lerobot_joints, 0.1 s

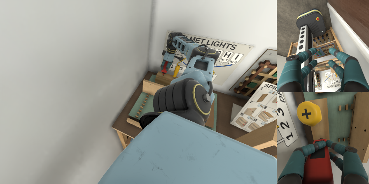R joints 130 105 -132 49 -93 78 41, 223 -763 170, 7 -1 -100, 6 100 -1, 0, tips 20 -1 121, 19 14 127, -19 21 129, -19 -30 131. L joints 71 126 -116 129 -65 57 -40, 158 342 142, -3 -59 -81, 94 -28 17, 29, tips 19 22 131, 19 -23 131, -19 -23 131, -19 23 131. Torso joints 795. Base. Head -62 50. Camera 86 -69 691, 30 -57 -77, -88 -47 0
{"right_j1.pos": 129.8, "right_j2.pos": 104.8, "right_j3.pos": -132.0, "right_j4.pos": 49.1, "right_j5.pos": -92.6, "right_j6.pos": 78.5, "right_j7.pos": 41.4, "right_grip.pos": 0, "right_thumb_x.pos": 19.5, "right_thumb_y.pos": -0.6, "right_thumb_z.pos": 120.9, "right_index_x.pos": 18.6, "right_index_y.pos": 13.6, "right_index_z.pos": 127.3, "right_middle_x.pos": -18.6, "right_middle_y.pos": 21.0, "right_middle_z.pos": 129.2, "right_ring_x.pos": -18.6, "right_ring_y.pos": -30.4, "right_ring_z.pos": 131.0, "left_j1.pos": 70.9, "left_j2.pos": 126.3, "left_j3.pos": -116.0, "left_j4.pos": 128.7, "left_j5.pos": -64.9, "left_j6.pos": 57.3, "left_j7.pos": -40.0, "left_grip.pos": 26, "left_thumb_x.pos": 19.0, "left_thumb_y.pos": 22.3, "left_thumb_z.pos": 131.0, "left_index_x.pos": 18.6, "left_index_y.pos": -22.8, "left_index_z.pos": 130.6, "left_middle_x.pos": -18.6, "left_middle_y.pos": -22.8, "left_middle_z.pos": 130.5, "left_ring_x.pos": -18.6, "left_ring_y.pos": 23.0, "left_ring_z.pos": 130.6, "t1.pos": 795.2, "forward.pos": 0.0, "left.pos": 0.0, "turn_left.pos": 0.0, "pan.pos": -62.0, "tilt.pos": 49.9}

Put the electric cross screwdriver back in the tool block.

{"right_j1.pos": 130.0, "right_j2.pos": 104.7, "right_j3.pos": -132.4, "right_j4.pos": 48.9, "right_j5.pos": -92.4, "right_j6.pos": 78.3, "right_j7.pos": 41.3, "right_grip.pos": 47, "right_thumb_x.pos": 18.5, "right_thumb_y.pos": -39.3, "right_thumb_z.pos": 131.5, "right_index_x.pos": 18.6, "right_index_y.pos": 38.1, "right_index_z.pos": 131.4, "right_middle_x.pos": -18.6, "right_middle_y.pos": 38.0, "right_middle_z.pos": 131.2, "right_ring_x.pos": -18.6, "right_ring_y.pos": -38.0, "right_ring_z.pos": 131.0, "left_j1.pos": 70.9, "left_j2.pos": 126.4, "left_j3.pos": -115.9, "left_j4.pos": 128.8, "left_j5.pos": -64.9, "left_j6.pos": 57.3, "left_j7.pos": -39.9, "left_grip.pos": 26, "left_thumb_x.pos": 19.0, "left_thumb_y.pos": 22.1, "left_thumb_z.pos": 130.3, "left_index_x.pos": 18.6, "left_index_y.pos": -23.5, "left_index_z.pos": 130.6, "left_middle_x.pos": -18.6, "left_middle_y.pos": -23.0, "left_middle_z.pos": 130.5, "left_ring_x.pos": -18.6, "left_ring_y.pos": 22.7, "left_ring_z.pos": 130.6, "t1.pos": 795.1, "forward.pos": 0.0, "left.pos": 0.1, "turn_left.pos": 0.0, "pan.pos": -62.0, "tilt.pos": 49.9}
